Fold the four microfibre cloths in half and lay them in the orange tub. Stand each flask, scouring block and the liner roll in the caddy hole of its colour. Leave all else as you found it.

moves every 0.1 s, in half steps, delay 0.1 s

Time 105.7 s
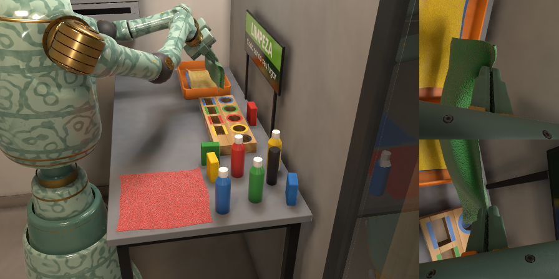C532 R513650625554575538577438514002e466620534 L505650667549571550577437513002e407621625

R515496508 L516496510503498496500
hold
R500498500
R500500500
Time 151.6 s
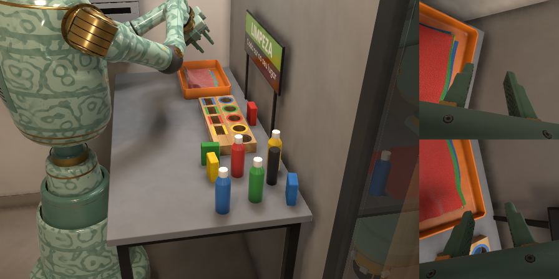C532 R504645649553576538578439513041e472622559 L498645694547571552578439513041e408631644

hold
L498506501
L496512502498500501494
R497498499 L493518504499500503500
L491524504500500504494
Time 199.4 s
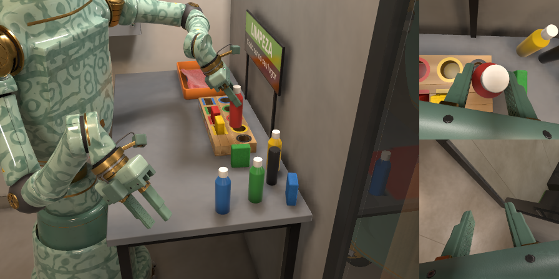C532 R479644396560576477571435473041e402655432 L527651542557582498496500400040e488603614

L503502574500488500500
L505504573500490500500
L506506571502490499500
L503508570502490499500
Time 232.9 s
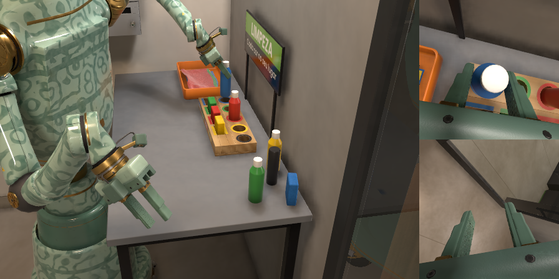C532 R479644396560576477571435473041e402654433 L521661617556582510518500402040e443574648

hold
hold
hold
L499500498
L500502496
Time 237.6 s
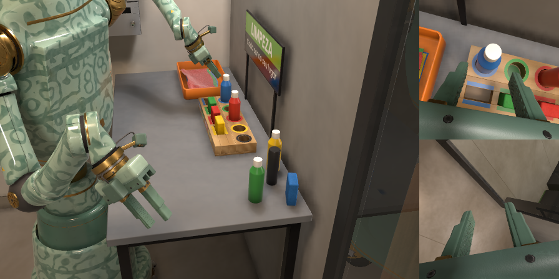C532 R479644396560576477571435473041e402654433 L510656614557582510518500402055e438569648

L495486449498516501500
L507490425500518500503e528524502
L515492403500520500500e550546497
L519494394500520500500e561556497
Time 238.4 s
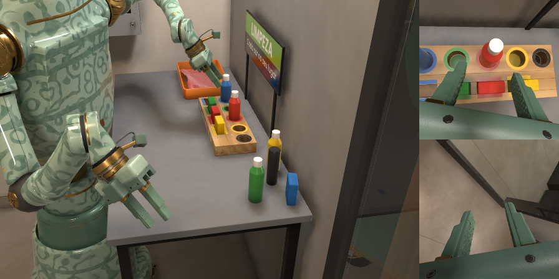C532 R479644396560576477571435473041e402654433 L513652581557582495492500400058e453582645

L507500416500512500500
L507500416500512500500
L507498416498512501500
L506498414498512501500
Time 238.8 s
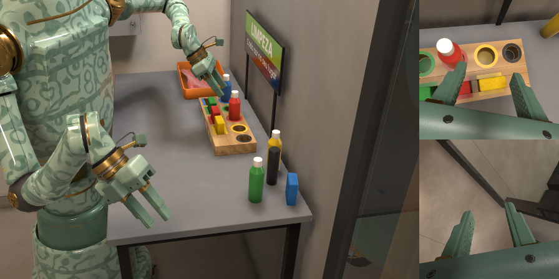C532 R479644396560576477571435473041e402654433 L515652560556582489481500402058e467595637

L506500417500512500500
L506500417499512498500
L507500416499512498500e549532433
L508500418500512500500
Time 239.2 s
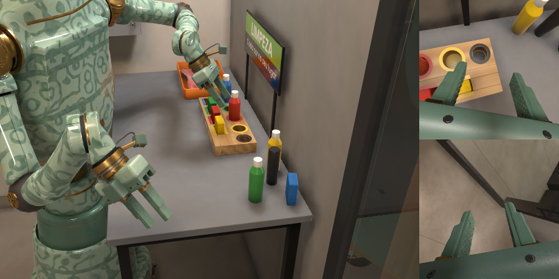C532 R479644396560576477571435473041e402654433 L517652541555582483472499404058e479605624

L511500419500510500500
L510500417500508500500
L508500418500506500500
L509502420499506498500
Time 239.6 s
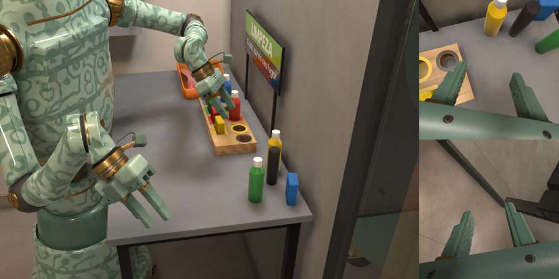C532 R479644396560576477571435473041e402654432 L519653522554582480465500406058e488611608

L511504419499506498500
L513506418498506501500
L513506418498506501500
L514508421499504498500
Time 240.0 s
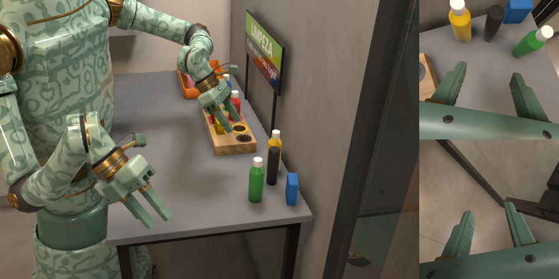C532 R479644396560576477571435473041e402654432 L522654504553582478461500408058e494615590

L517510422499504498500
L521512425
L521516434
L520520445500502500500
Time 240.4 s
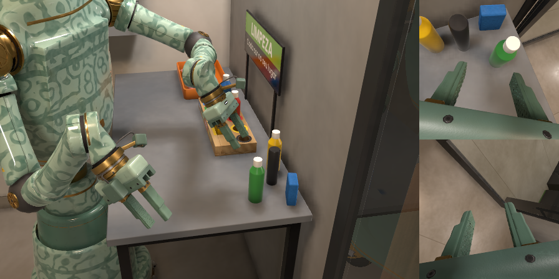C532 R479644396560576477571435473041e402654432 L526657487552582477459500409058e495616574

L516518461
L512512474
L505504488497500499500
L501500497
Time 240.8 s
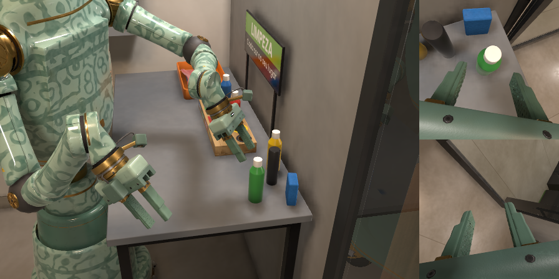C532 R479644396560576477571435473041e402654432 L529660479552582476459500409058e494617564

hold
hold
hold
L502504499
L506510499
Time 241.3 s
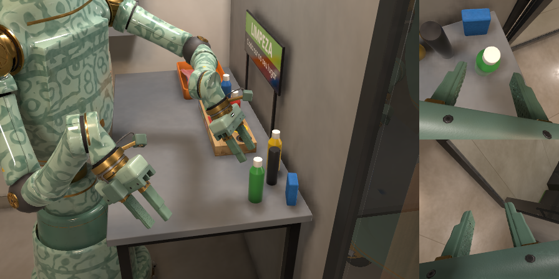C532 R479644396560576477571435473041e402654432 L529660479552582476459499409058e494617564

L510516497
L511522495
L514526493
L517528494
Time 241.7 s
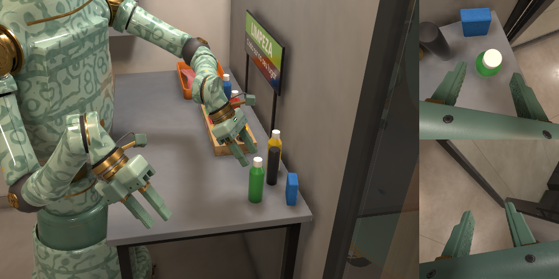C532 R479644396560576477571435473041e402654432 L531664478552582476459499409058e494618563

L517530494
L516530492
L514526493
L513522494
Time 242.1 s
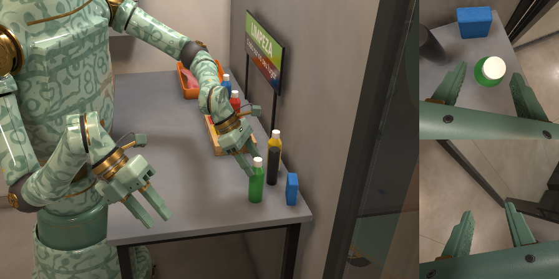C532 R479644396560576477571435473041e402654432 L535670476552582476459499409058e492620560

L509516496
L506512499
hold
L500500500
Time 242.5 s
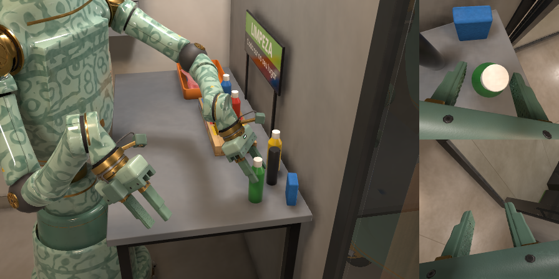C532 R479644396560576477571435473041e402654432 L538675475552582476459500409058e491621558

hold
hold
L500498500500500500496
hold
L500498500500500500496
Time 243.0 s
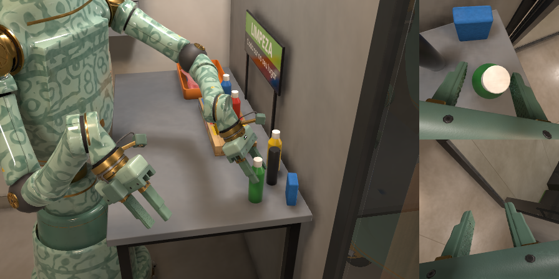C532 R479644396560576477571435473041e402654432 L538675475552582476458500409054e491621558

L498500501500500500496
L498500501500500500496
L498500501500500500496
L500498500500500500496
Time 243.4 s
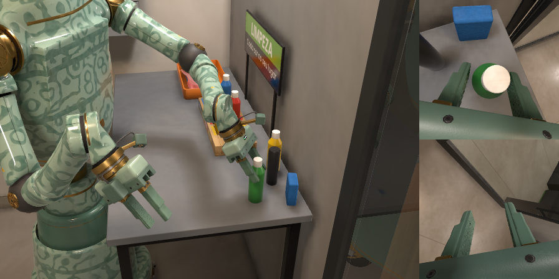C532 R479644396560576477571435473041e402654432 L538675475552582476458500409046e491621558

L500498500500500500496
L500498500500500500496
L498498501500500500496
hold
L500498500500500500496
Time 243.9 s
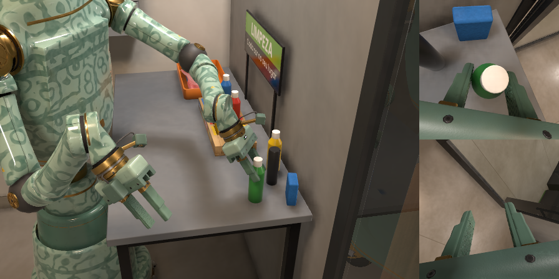C532 R479644396560576477571435473041e402654432 L538675475552582476458500409041e491621558

L500498500500500500505
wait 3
L498486501
L498472501
L498458501502500499500
L494446505
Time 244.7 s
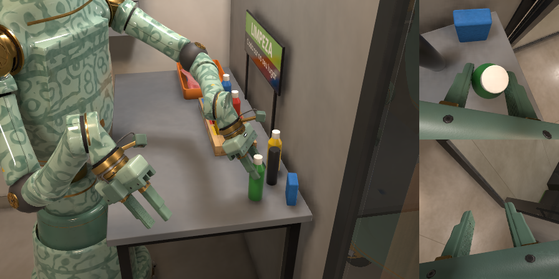C532 R479644396560576477571435473041e402654432 L538672475552582476458500409040e492620558

L484438521500498500500
L474438542500496500500
L471446554500494500500
L471460563
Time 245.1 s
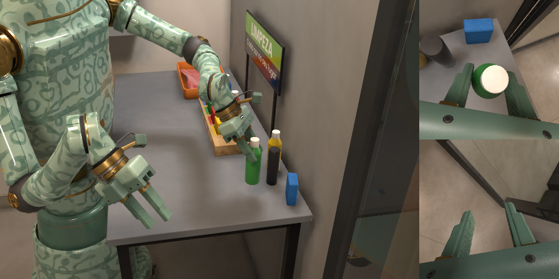C532 R479645396560576477571435473041e402654432 L536662478553582477459500409040e495616564

L476474568500494500500
L478482569500494500500
L478486573503494501500
L478488578503492501500
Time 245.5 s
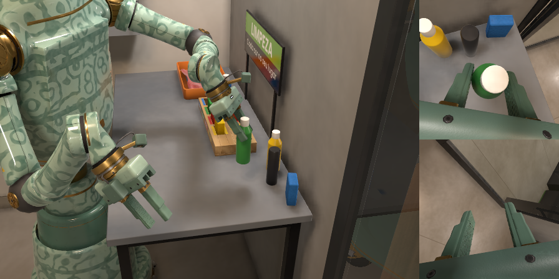C532 R479644396560576477571435473041e402654432 L529653494554581479463500407040e496615578

L477492580500492500500
L477494580500494500500
L477494583501494502500
L477494583501492502500
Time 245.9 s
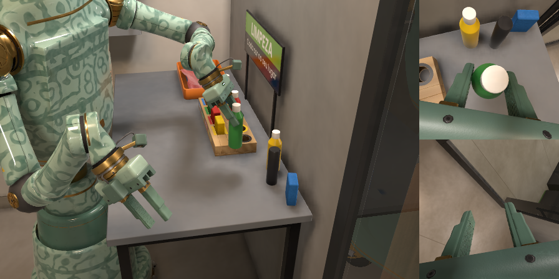C532 R479644396560576477571435473041e402654432 L524651511555582481468500405040e494613593

L478494582500492500500
L480496581500494500500
L480498581500492500500
L480500581501488502500
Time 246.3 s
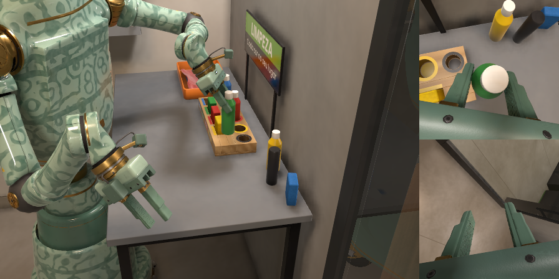C532 R479644396560576477571435473041e402654432 L520650529556582484472500404040e488609610

L485498581503488501500
L486498580502488499500
L487496582500488500500
L489496581500488500500
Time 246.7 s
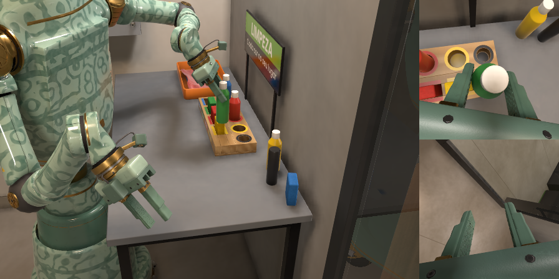C532 R479644396560576477571435473041e402654432 L516649547557582489481500402040e479604624

L491498580500490500500
L492500582500490500500
L494498581500488500500
L494498583502486499500
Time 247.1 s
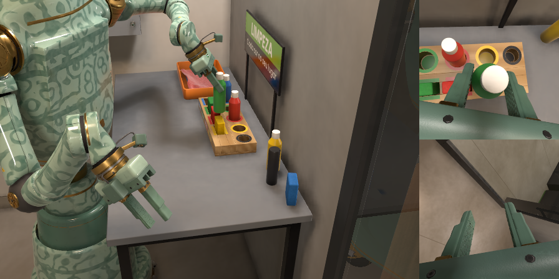C532 R479644396560576477571435473041e402654432 L514649562557582493488500401040e466593638

L497498589502482499500
L499498592500480500500
L506498584500478500500
L518500567501480502500
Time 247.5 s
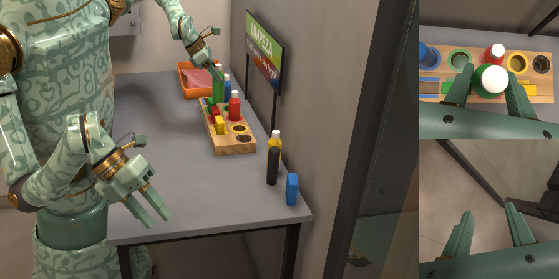C532 R479644396560576477571435473041e402654432 L514649584558582501502500400040e452581645

L544510552501482502500
L559522538500484500500
L544534521501490497500
L520540508501496497500
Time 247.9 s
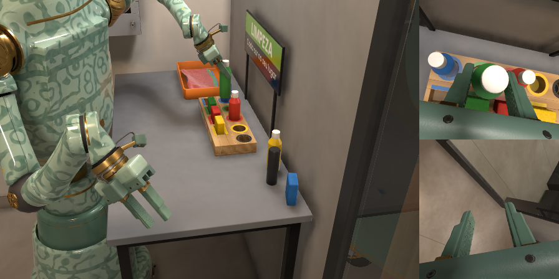C532 R479644396560576477571435473041e402654432 L520651595556582509514500401040e452580645

L503540501500498500500
L499532498
L499518498
hold
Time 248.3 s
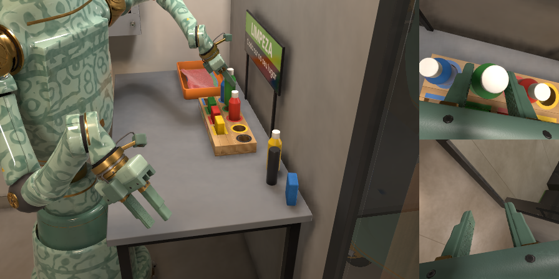C532 R479644396560576477571435473041e402654432 L525660597557582511518500402040e455584644

hold
hold
L500498500
L500504500
L500508500
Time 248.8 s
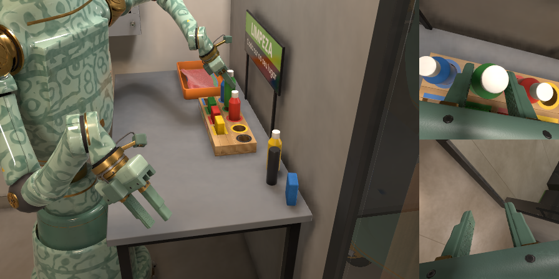C532 R479644396560576477571435473041e402654432 L525661597556582511518501402040e455585644

L501508502
L501508502
L498510501
L497510499
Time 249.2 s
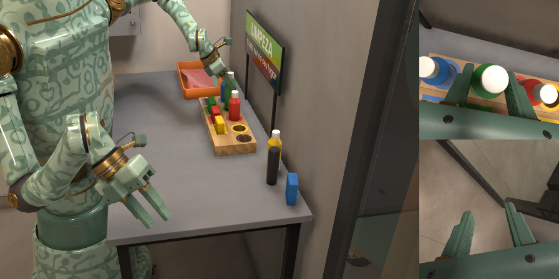C532 R479644396560576477571435473041e402654432 L525663597556582511518500402040e456586644

L497510499
L500510500
L500510500
L498510501
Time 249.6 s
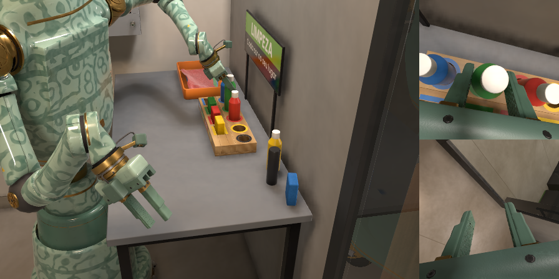C532 R479644396560576477571435473041e402654432 L525666597556582511518500402040e457587643

L498510501
L500508500
L499508498
L497510499
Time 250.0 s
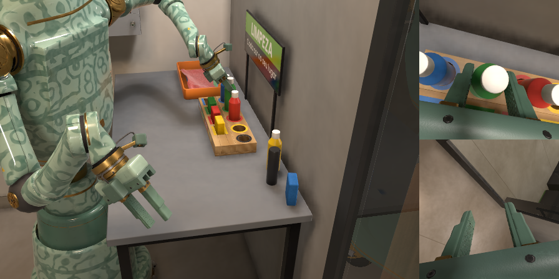C532 R479644396560576477571435473041e402654432 L525669598556582511518500402040e457588643

L498510501
L500510500
L500508500
L498508501
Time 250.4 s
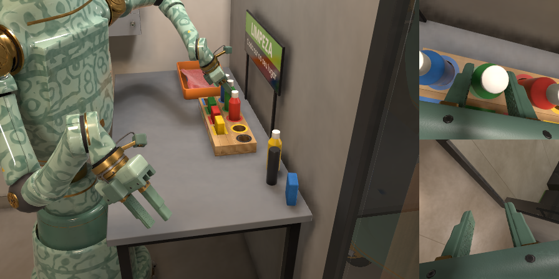C532 R479644396560576477571435473041e402654432 L525671597556582511518501402040e458589642

L497510499
L499510498
L500510500
L498498501
